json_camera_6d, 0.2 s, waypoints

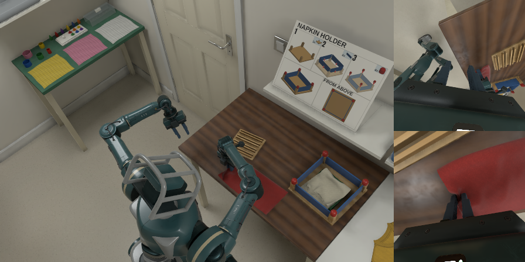R 173 190 1864, 17 63 75, 69 47 -55, 12. L -72 15 1880, 43 75 51, 90 -40 -17, 40. Base. Camera 2369, -14 -61 -78
{"right": {"position": [0.173, 0.190, 1.864], "rotation": [0.705, -0.615, 0.354, 0.687, 0.469, -0.554], "gripper": 0.012}, "left": {"position": [-0.072, 0.015, 1.880], "rotation": [-0.076, -0.533, 0.843, 0.902, -0.397, -0.170], "gripper": 0.040}, "base": [0.000, 0.000, 0.000]}

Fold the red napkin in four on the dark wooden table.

{"right": {"position": [0.174, 0.191, 1.864], "rotation": [0.705, -0.614, 0.354, 0.687, 0.469, -0.555], "gripper": 0.009}, "left": {"position": [-0.071, 0.015, 1.880], "rotation": [-0.076, -0.532, 0.843, 0.902, -0.397, -0.169], "gripper": 0.040}, "base": [0.000, 0.000, 0.000]}
